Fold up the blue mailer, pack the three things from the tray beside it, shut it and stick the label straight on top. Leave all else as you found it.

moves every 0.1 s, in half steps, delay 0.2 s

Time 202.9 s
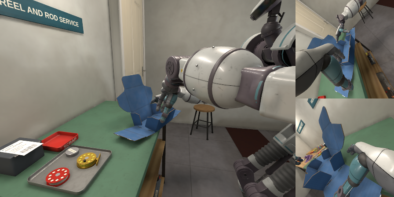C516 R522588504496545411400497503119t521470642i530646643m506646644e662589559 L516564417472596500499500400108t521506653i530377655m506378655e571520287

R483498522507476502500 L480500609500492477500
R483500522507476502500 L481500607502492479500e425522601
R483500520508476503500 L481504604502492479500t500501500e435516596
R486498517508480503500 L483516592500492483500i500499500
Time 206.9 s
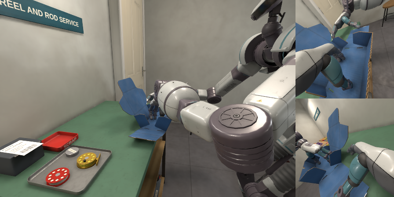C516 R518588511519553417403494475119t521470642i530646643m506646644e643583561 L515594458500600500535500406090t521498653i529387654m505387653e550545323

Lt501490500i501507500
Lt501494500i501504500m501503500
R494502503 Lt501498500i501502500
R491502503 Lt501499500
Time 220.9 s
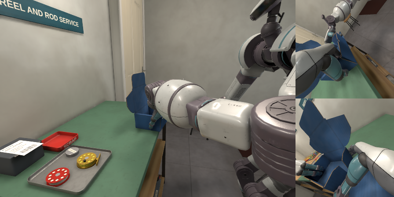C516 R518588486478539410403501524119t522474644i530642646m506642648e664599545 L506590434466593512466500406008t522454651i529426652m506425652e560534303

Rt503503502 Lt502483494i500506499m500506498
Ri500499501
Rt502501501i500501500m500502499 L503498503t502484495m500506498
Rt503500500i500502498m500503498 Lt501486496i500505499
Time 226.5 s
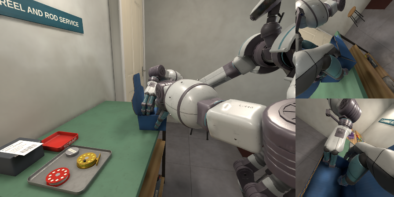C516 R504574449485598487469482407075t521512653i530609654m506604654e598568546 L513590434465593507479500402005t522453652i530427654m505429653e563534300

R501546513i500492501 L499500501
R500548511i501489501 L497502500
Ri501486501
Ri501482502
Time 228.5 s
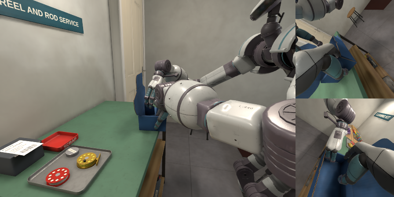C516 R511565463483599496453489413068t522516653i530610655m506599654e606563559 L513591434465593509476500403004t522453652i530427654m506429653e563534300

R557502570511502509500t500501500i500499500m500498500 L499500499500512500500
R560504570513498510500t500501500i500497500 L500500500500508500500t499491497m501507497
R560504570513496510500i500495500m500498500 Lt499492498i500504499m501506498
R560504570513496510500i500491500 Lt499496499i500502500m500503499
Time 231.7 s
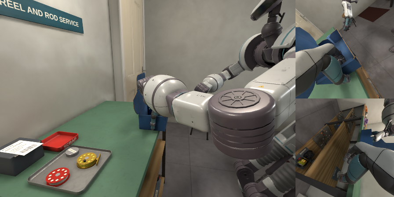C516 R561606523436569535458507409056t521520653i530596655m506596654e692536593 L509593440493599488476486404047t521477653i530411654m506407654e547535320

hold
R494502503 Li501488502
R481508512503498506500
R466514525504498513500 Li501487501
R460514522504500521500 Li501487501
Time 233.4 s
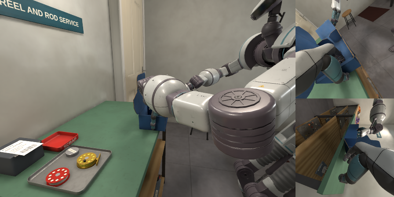C516 R546580528426560531462500407056t522520653i530596655m506596654e688528596 L509593440493599487476486404031t521468652i529418652m506415653e547534320

R470438454491488476500e435558490 Lt501489498i500503501
R466444444491488476500e414570483 Lt501491498i500501501m500499500
R463452436492490477500 Lt501493499i501499502
R462464429493492476500 Lt501495499i501498501m500498500
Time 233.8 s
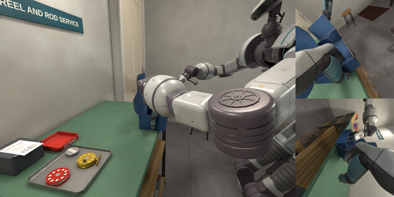C516 R541566519435573520471500404056t522520653i530596655m505596654e674537595 L509593440492599486476485404030t521468653i529419652m506416653e547534321

R457472427492492474500m500501500 Lt501496500i501497502m500498501
R456482426493492476500 Lt500497500i500496502
R453492426495494480500 Lm500498501
R452504430496498484500 Lt500497500i500495502
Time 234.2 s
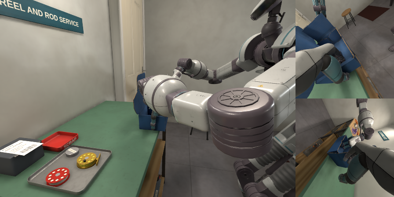C516 R534560503447584512477500403056t522520653i530596655m505596654e648549587 L509593440492599486476485404032t522470653i530420652m506415653e547534321

R450516434499500490500 Lt500498500i500494502
R449532444m501501500 Lt500499500m500497501
R448546452 Li500493502
R457562464 Lt500499499
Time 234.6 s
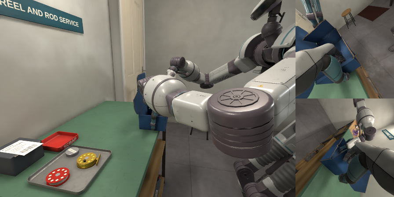C516 R524563489454588511478500402055t522520653i530594655m505596654e629556577 L509593440492599486476485404033t522470654i529420652m506415653e547534321

R469574474
R483558486i501503500m500499500
R493526496500500500500i501503500 Lt500498500i500494502
Lt500495500i500496502m500498501
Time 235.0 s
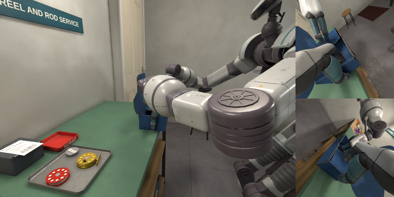C516 R518576483454588511478500402056t522520653i530595655m506596654e625563571 L509593440492599486476485404033t522471653i529420652m506415653e547534321

Lt500493499i500497502m500499501
Lt500494499
Lm500500501
R497504500i500499500 Lt500496500m500499501
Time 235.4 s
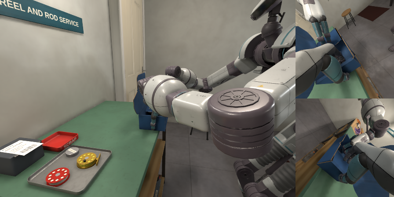C516 R518576483454588510478500402056t522520653i530597655m506596654e626563571 L509593440492599486476485404032t521470653i529420652m506415653e547534321

R497506500 Lt500497500i500495502
hold
Ri500499500 Lt500498499m500498501
hold
Ri500499500 Li501494502
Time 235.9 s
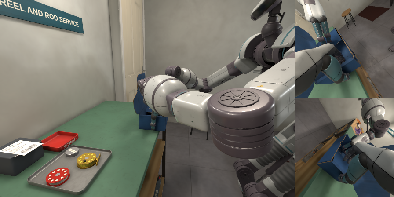C516 R518576483454588510478500402056t522520653i530597655m506596654e626563571 L509593440492599486476485404033t521471653i529420652m506415654e547534321

R497510503t500502500i500498500m500498500 Lt500498500
R496526504t500504500i500497500m500499500
R496540504t501512499i500493499m500496499
R497536506t501521497i500487498m500494499
R497526508m500494499
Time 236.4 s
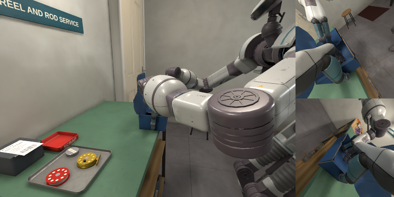C516 R518579483454588510478500402052t522522653i530595654m506594654e628565571 L509593440492599487476485404033t521471653i530420652m506415654e547534321

R498522507t502518496i500488498m500493499 Li500494502
R499528504t502517496i500489498m500494499
R497538503t503517496i500489498m500494499 Lt500498500
R497542500t503517496i500491498m500495499
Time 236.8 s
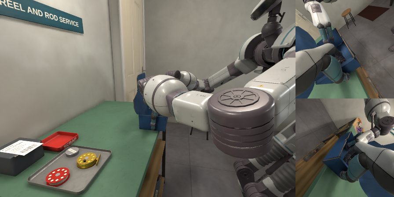C516 R518584486454588511478500403032t521533652i530585653m506587653e630566572 L509593440492599486476485404033t521471653i529420652m506415654e547534321

R497528497t503517496i500494499m500495499
Rt503518496i500492499m500495500
R496512501t504519495
R496510504499498499500t504520495i500489498m500496500
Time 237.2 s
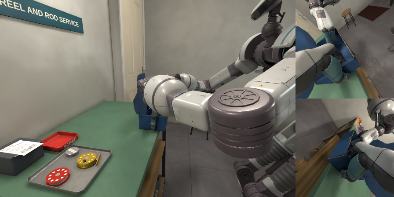C516 R518589486454588511478500403023t520537651i529580652m506580652e632567571 L509593440492599486476485404033t521471654i529420652m506415654e547534321

R496510507501496499500t504521494i500487497m500496499
R496510507501496499500m500495499
R496510510501496499500i500485496
R496510513
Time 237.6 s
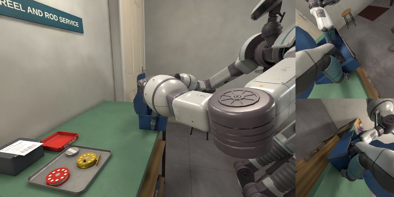C516 R519589487454588510479500402020t521539651i529581653m506578653e633566572 L509593440492599486476485404033t521471654i529420652m506415654e547534321

R494508511501498499500
hold
Rt503517495m500494498
hold
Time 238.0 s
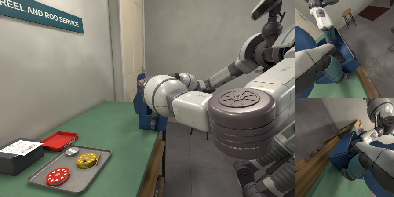C516 R519588488453588508482499402019t522541651i530582654m506579653e633565573 L509593440492599487476485404033t521470654i529420652m506414654e547534321

hold
hold
hold
R494502506i500483495m500493497
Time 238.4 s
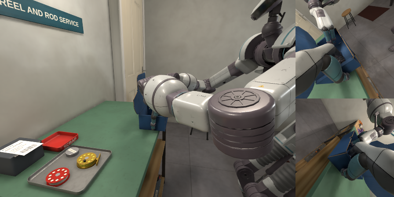C516 R519588488453588508482499402019t522541652i530582654m506579653e633565573 L509593440492599487476485404033t521470654i529420652m506414654e547534321

R494498506t503518494i500482495
R496498504
Rt502520494i499482495m500492497
R496498501m500492497
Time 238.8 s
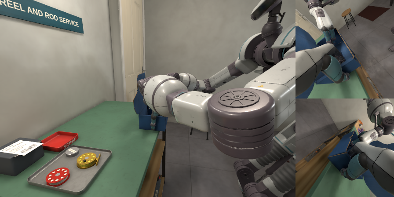C516 R519588488454588508482500402015t522543651i530579653m506577652e633565573 L509593440492599487476485404033t521470654i529420652m506415654e547534321

Rt501513496i499489497m500495499
Ri500495499
Rt501513495i500494498
Rt501516494i500492497m500497499
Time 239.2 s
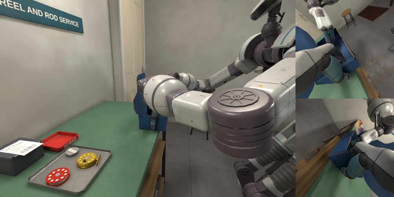C516 R518588489454588509481500402005t523546651i529571652m506572651e633565573 L509593440492599486476485404033t522471654i529421652m506415653e547534321

Rt501517493i500491496m500496498
Rt501518494i500490497m500494498 L497526494
Rt501515495i500492498m500495499 L496520496t500500499i500492502m500496501
Rt500513496i500493498 L496510499496498501500t500503499i500489502m500494501
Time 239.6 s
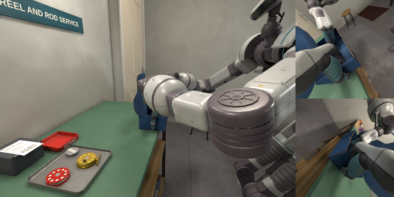C516 R518588489454588509481500402004t523546651i530571652m506571651e633565573 L509593440492599486476485404033t522471654i529420652m506415654e547534321

Rt500512496i500494498m501496499 L496502501496496501500t500505500i500488502m500493501
Rt500512496i500495498 L496488504497496503500t500505500i500487502m500493501
Ri500496499m500498499 L499454504i500488502m500494501e490474501
Rt500510497m500497499 L500418503i500494501m500498500e487460498
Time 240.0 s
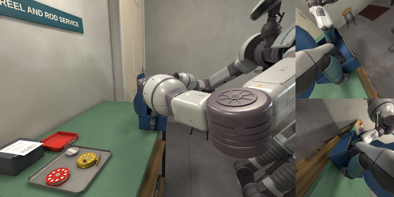C516 R518588488454588509481500402005t522546652i530571653m506571652e632565573 L508592440492598485478483404045t521475653i530411654m506409654e547534321

Rt499506499i500497500 L500400500i500499500e487456498
L501404501500498500500t500501500e489460500
L501420510504496499500t500505500i500498500m500496500e491472503
Rt499507498i500496499m500496499 L501440521511494497500t500508500i500494500m500493500e496486501
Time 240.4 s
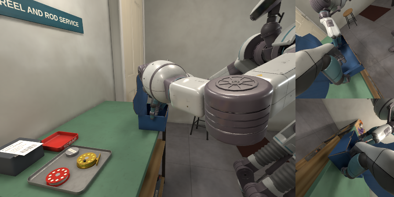C516 R518588488454588509482500402006t522545652i530572654m506571652e632565573 L508573441491598485479483404050t521476653i530406655m506407654e544525321

L499468537521492499500t500511500i500490500m500490500
L499488551528488500500t500509500m500491500
L502502557530488502500i500495500
L503504561530488502500i500498500
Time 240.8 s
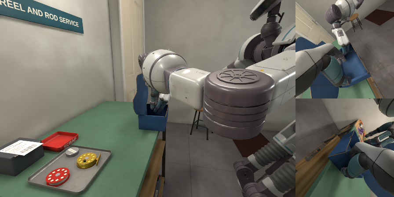C516 R518588488454588509481500402005t522545652i530571654m506571653e632565573 L508564449492600498485497401069t521486653i530397655m506397655e544525321

L507512571525490500500
L509518581518490502500e491530537
L510526591511492500500e482526553
L510526588508494500500e481526560
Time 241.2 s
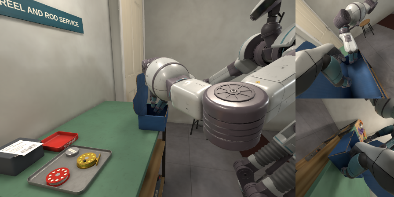C516 R518588488454588509481500402005t522545652i530571654m506571653e632565573 L509566465491599514493514401074t521489653i530395655m506395655e544533326

L509520555
L504508518
hold
hold
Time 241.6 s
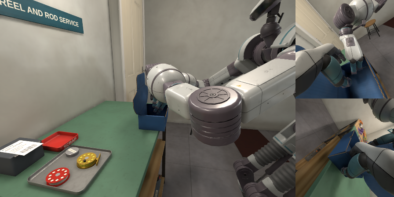C516 R518588489454588509481500402005t522545652i530571654m506571653e632565573 L511569477491598517496517402074t521489653i530395655m506395655e541536334

hold
hold
R501500501 L500502503
R503498500
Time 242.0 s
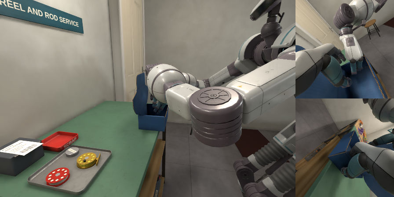C516 R518588488454588509481500402005t522545652i530571654m506571653e632565573 L511569477490598518496517402074t521489653i530395655m506395655e541536334

R503498500 L500502500
hold
hold
hold
L494516500500502500500
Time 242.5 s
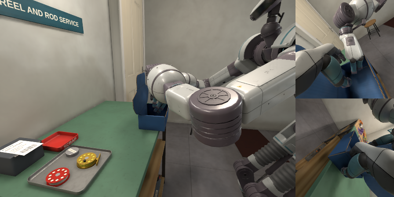C516 R518588488454588509481500402005t522545652i530571654m506571653e633565573 L511570477490598518496517402074t521489653i530395655m506395655e541536334

L492530500
L492534497
L494526494
R500502500 L497526491
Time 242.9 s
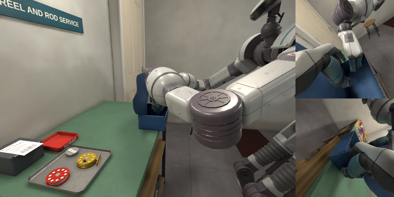C516 R518588488454588509481500402005t522545652i530571654m506571653e633565573 L509575477491598518495517402074t521489653i530395655m506395655e542539334

R500502500 L499528490
R500504500 L497536489
Rt499508498m500495498 L496542490i501506501
Rt499510497i500495498m500494497 L496540493i501509501
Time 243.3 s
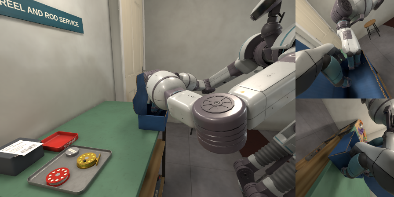C516 R519588488454588509481500402005t522545652i530571654m506571653e633565573 L509577475490597521494521402077t521489653i529389654m506395655e544541332

Rt500512496i500494498 L497538497i501512501
Rt501513496 Li501515501
Ri499494498m501494497 Li501517501
L497530500i501519501
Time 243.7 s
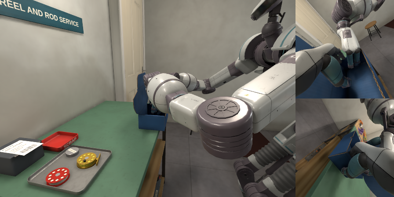C516 R519588488454588509481500402005t521545653i530571654m506570653e633565573 L509577475491597524494524403079t521489653i529386654m506395655e545542331

L500504506i501520501e483478517
L503476509i501521501
L504456504487496501500i501520500
L504446490489490500500i500510500
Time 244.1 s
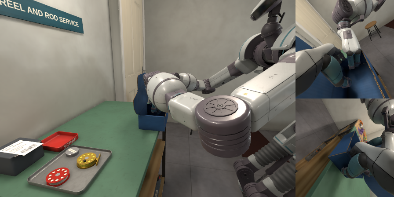C516 R519588488454588509482500402004t521546652i529571654m506570653e633565573 L509575476491597521495521402072t521489653i530398655m506395655e543540332

L503450466489480500500i500493500
R496504501t501510497i500495498 L501462446489472500500i500488500
R470504507t501508498i500496499m500495498 L501472435487466498500i500488500
R443504513t501510497i500495499 L501474432489464497500t500498500i499500500m500502500e514464454
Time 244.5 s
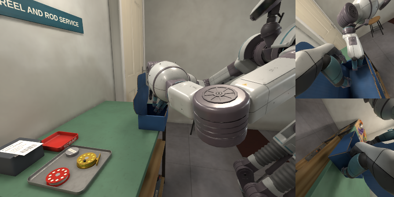C516 R518588488454588509482500402005t521546652i529571654m506570653e633565573 L510565469489599512509513401071t521489653i530401655m506395655e543533328

R430504517500502500500t501512496i500494498m500494497 L497480425490464496500t500494500m500505500
R429504519 L496488415492464494500i500505500
R430504517t501513496m500493497 L496496404496464493500m500505500
R435504516t501512497 L495500397499464493500t500497500i500503500m500501500
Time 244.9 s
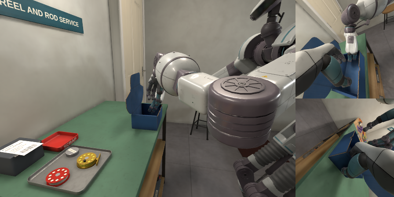C516 R505588492454588509481500402004t521545653i529571654m506570653e624565569 L510561452490599502536506407065t521485653i530401655m506398655e547527316

R459504512t501510497i500495499m500494498 L493504392500464492500t499500500i500501500m500501500e557478418
R484506504t501507498i500496499m500496498 L493506392500466492500t500498500i500502500m500501500e561474419
R497508503500502500500t500503499i500499499m500499499 L492504394500466492500t500499500i500499500e562478429
R499510504t500501500i500500499m501500500 L486504402500464492500t500499500e556478440
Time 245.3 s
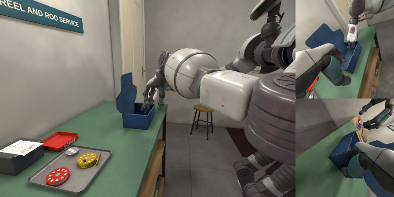C516 R496588494454588509481500402005t521545653i529571654m505570653e618565566 L509561428495600501560503420061t521483653i530403655m506400655e560522298

Rt500500499 L462506423499462493500
R499510504t500500499 L437508447499462496500t500501500
R497508506t500500499i500500501m500500499 L421508465499464499500
R499502504500502500500t500499500i500502500m499502499 L414506474500464500500
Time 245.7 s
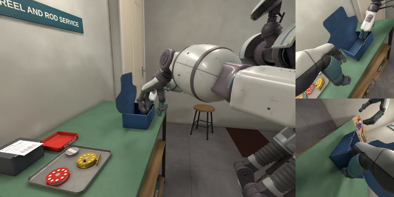C516 R496589494454588509480500402007t520544652i529572653m506571653e618565566 L502562411500600500580500440060t521482653i530402655m506401655e568520290

R499474501t501494501i500506501m499507500 L410504476500462500500
R500446500t501488501i500511500m499512501 L411504474499462501500e471502528
R500430500t501486501i500513501m500513502 L411504474499462501500
R501434501t500498500i500501500m500501501 L410504476499462501500
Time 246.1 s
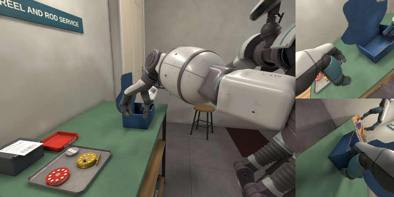C516 R496584495454588509479500402018t521539653i529578654m505577653e617563567 L483563404501600501594499465061t521483653i530402655m506401655e564521294

R501438510499498499500t500499500i500501500m501500501 L411508477499462501500
R504446521496496496500t500498500i500502500m500502500 L411506477497462503500
R508454537492492494500t500493500i500508500m500508500 L410506476497464503500
R513464548489490491500t500492500i500508500m500509500 L408504477499464501500e464502546
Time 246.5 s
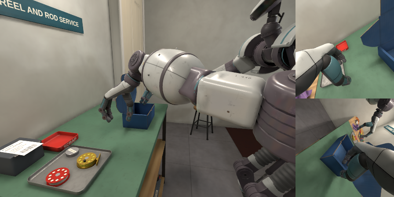C516 R496570497455589508481499402029t521533653i529583654m506582654e614557569 L464564398501600500600499493061t521483653i530402655m506401655e557523302

R513468557487490490500t500494500 L410504479499462501500
R513468560487488490500t500499500i501500500m500500501 L411504477499462501500
R510470560489488491500t500498500i500502500m500502500 L411508477499462501500
R505468557490488493500t500495500i500505500m500505500 L411506477497462503500
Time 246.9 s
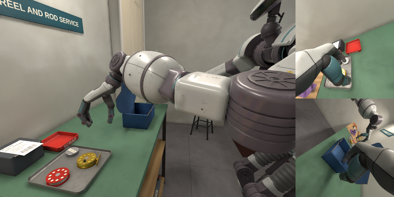C516 R500563508460592496489491401044t521526653i530590654m506591654e617553573 L445565392501600501598499522061t521483653i530402655m506401655e549524313

R493464551493488496500t500491500i500509500m500509500 L413508479497464503500e461494569
R485458545497490500500t500489500i500511500m500511500 L417514480499466501500e463494569
R478454541500490503500t500491500 L441542488500476503500e476510553
R477458536501490501500i500505500m500505500 L470570495497488503500e492526532
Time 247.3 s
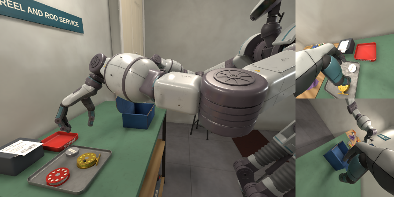C516 R499554519463592488497486401059t521518653i530598654m506598655e615549574 L426567386501600501588499548061t521483653i530402655m506401655e540523327

R484470521 L487552498497496503500e498520516
hold
hold
hold
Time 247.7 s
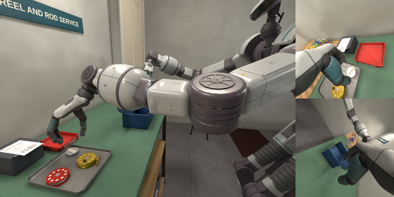C516 R496548523463592486502486401069t521513653i530603654m506603655e610544574 L422577385500600500585500553061t521483653i530402655m506401655e539527332

L500500503
hold
R499502499
hold
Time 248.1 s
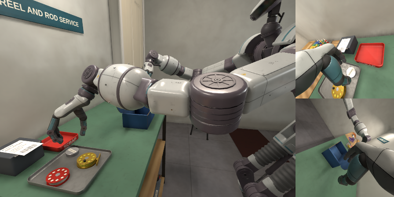C516 R496548524463592487502486401069t521513653i530603654m506603655e610544574 L422577386500600500585500552061t521483653i530402655m506401655e539527332

R499500499
hold
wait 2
L499530499500492500500t500499500i500501500
L496556496500484500500t500495500i500503500m500502500
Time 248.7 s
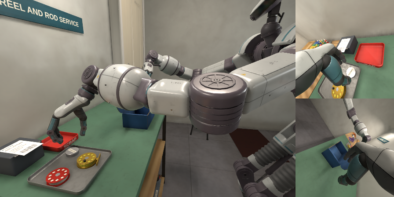C516 R495548523463592487502486401069t521513653i530603654m506603655e610544574 L422577386500600500585500552061t521483653i530402655m506401655e539527332

L496560499500488500500t500499500i500502500
L497544500t500497500i500502500
L500536500t500499500m500501500
L503532500t500499500m500501500e501508501
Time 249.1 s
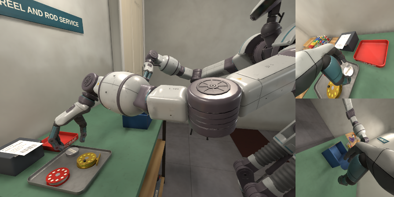C516 R495548523463592487502486401069t521513653i530603654m506603655e610544574 L421587385500600500581500559057t521480653i530404655m506403655e539532335

L503524500
L500512500t500499500i500502500m500502500
Lt501497500i500505500m500505500
L499500501t501496500i500505500m500505500
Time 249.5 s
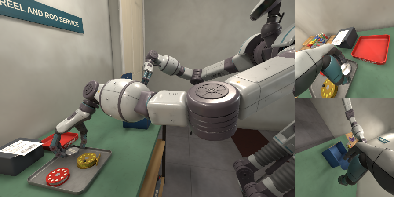C516 R496548523463592487502486401069t521513653i530603654m506603655e610545574 L421592385500600500581500559054t521478653i530405655m506404655e539533335

Lt501496500i500506500m500505500
L500498500t501501500i500501500m500505500
Lt501496499i500504499m500501499
Lt501489498i500507498m500502499
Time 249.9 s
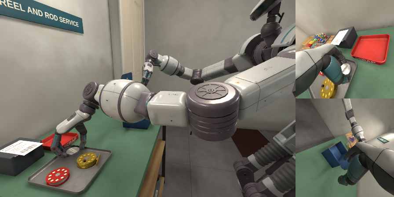C516 R495548523463592487502486401069t521513653i530603654m506603655e610545574 L421592385500600500581500559046t521476653i530409655m506409655e539533336

Lt501483497i500510498m500503499
hold
Li500511498m500505499
Lt502485498i499512498
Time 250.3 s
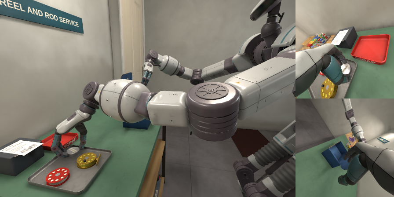C516 R495548523463592487502486401069t521513653i530603654m506603655e610545574 L421592385500600500581500559043t521474653i530410654m506411654e539533336

Lm500505499
L501498499
hold
hold
